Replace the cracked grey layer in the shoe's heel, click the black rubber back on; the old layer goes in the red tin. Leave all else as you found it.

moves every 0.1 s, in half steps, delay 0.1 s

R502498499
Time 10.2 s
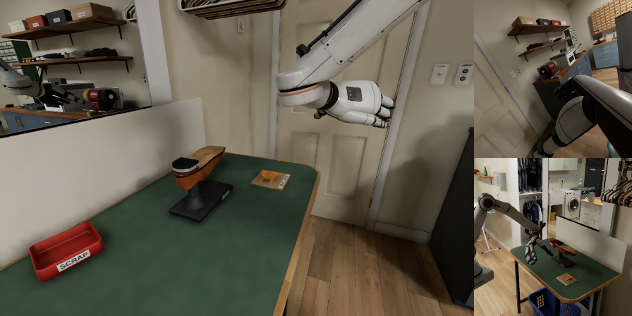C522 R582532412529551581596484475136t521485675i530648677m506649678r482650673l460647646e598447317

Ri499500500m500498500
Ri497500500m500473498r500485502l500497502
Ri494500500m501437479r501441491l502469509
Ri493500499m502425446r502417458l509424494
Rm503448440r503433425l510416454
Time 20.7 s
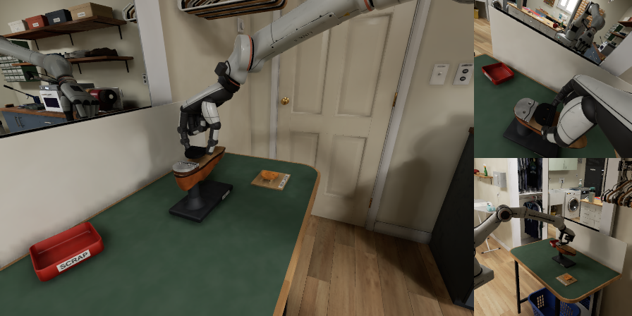C522 R470555405491599486410498544035t521528676i521605678m510564589r485561580l469560572e582468337

R503520501i502479496
R501510497t501519497
R502504499t501515498i502485498
Rt500505499i501495499
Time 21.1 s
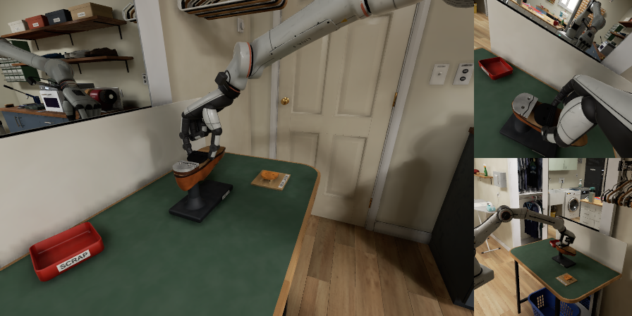C522 R470558406492599487410499544036t521527676i521605678m510564589r485561580l469560572e581468337

Rt500500499i500501500
Rt500499500i500501500
Rt500499500i500502500
Rt500498500i500502500
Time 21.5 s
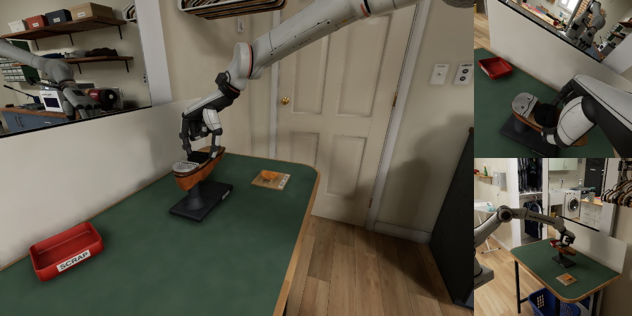C522 R470559406492599487410499544039t521525676i521607678m510564589r485561580l469560572e581469337

Rt500495500i500505500m500499503r500499502l500499502
Rt500494500i500506500m500499508r500500505l500500504
Ri500504500m499499508r500498505l501498505
Rm499500509r500497509l502497508
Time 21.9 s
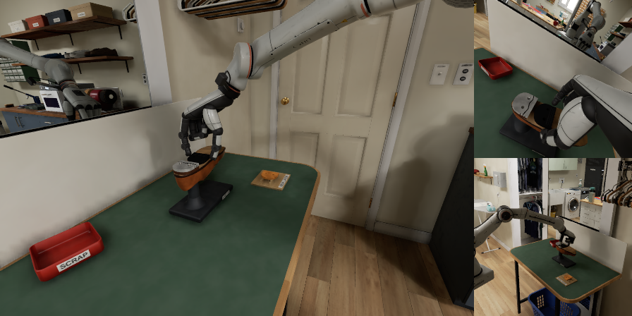C522 R470559406492599487410499544047t521520676i521613678m509563596r485560584l468559576e581469337

Rm500499508
Rm500499507r500499507l501498504
Rr500500503l500500502
Rr500500502l500500502
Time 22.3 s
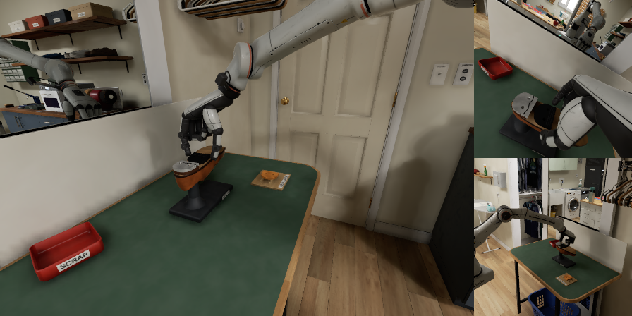C522 R470559406492599487410499544047t521519676i521613678m509562605r486557593l469556583e581469337

hold
Rl501500501
hold
R502494496t500498501i500503500
R502484496t500497501i500504500
R498472492
R491474475493500504500t501499500
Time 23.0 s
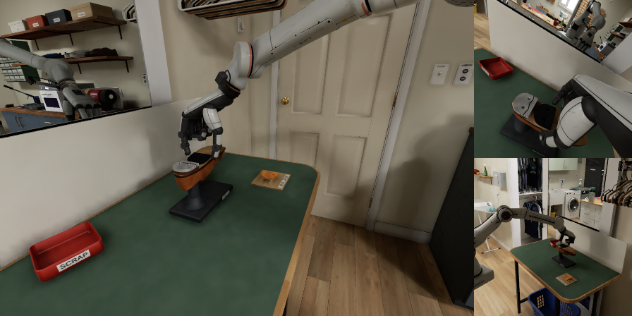C522 R470557406492599487410499544051t521516677i521616678m509562605r486557594l470556585e582468337

R481486455484500509500
R474500443478500510500
R474504443478500510500
R479512452483500510500
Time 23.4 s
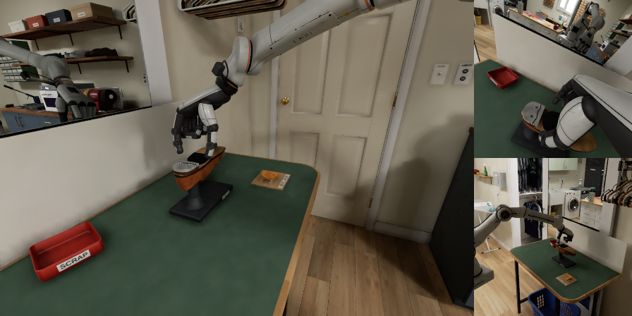C522 R465554395487596476410499544052t522516677i521617678m509562605r486557594l470556585e581467335

R488516467488500507500
R495520482
R499518494t500502500i500497500
R502510499t500508500i500492500
